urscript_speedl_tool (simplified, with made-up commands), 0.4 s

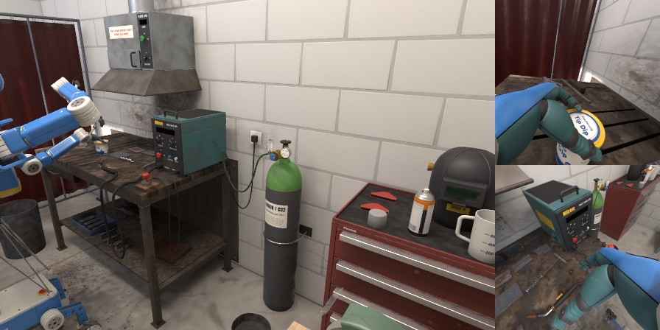R -822 318 1635, -22 73 65, 90 41 -15, 96, tips 15 -12 123, 21 106 124, 4 106 125. L -1022 556 2087, 45 55 70, 80 9 -59, 78, tips 15 9 124, 21 -74 125, 5 -94 126. Base. Camera 613, 0 33 94, 100 0 0

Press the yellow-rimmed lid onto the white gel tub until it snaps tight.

right: speedl(in_tool([-0.001, 0.000, -0.001, 0.00, 0.00, 0.00]), a=5)
right: rq_move(0)
right: set_thumb([0.000, 0.000, 0.000])
right: set_index([0.000, 0.000, 0.000])
right: set_middle([0.000, 0.000, 0.000])
left: speedl(in_tool([-0.027, 0.003, 0.022, 0.00, 0.00, 0.00]), a=5)
left: rq_move(96)
left: set_thumb([-0.001, -0.020, 0.002])
left: set_index([0.000, 0.014, 0.000])
left: set_middle([-0.001, 0.007, 0.000])
set_base([0.000, 0.000, 0.000])
